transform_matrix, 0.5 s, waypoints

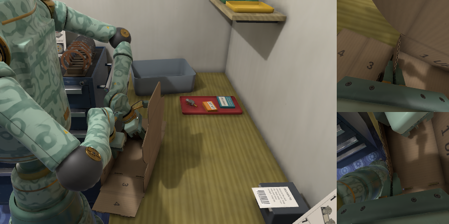R 286 -15 848, 9 34 -94, 96 -27 -1, 2. L 415 100 825, 55 -2 -84, -7 -100 -2, 4. Base. Camera 391 -804 1507, 10 85 -52, 99 -10 3
right matrix: 0.254 0.963 0.088 0.286 0.901 -0.269 0.341 -0.015 0.352 -0.008 -0.936 0.848; gripper: 0.002
left matrix: 0.834 -0.067 0.548 0.415 -0.067 -0.998 -0.020 0.100 0.548 -0.020 -0.836 0.825; gripper: 0.004
base: 0.000 0.000 0.000

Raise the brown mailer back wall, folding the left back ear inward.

right matrix: 0.261 0.961 0.093 0.285 0.899 -0.277 0.338 -0.025 0.351 -0.005 -0.936 0.870; gripper: 0.015
left matrix: 0.821 -0.066 0.567 0.417 -0.061 -0.998 -0.028 0.102 0.567 -0.011 -0.823 0.817; gripper: 0.005
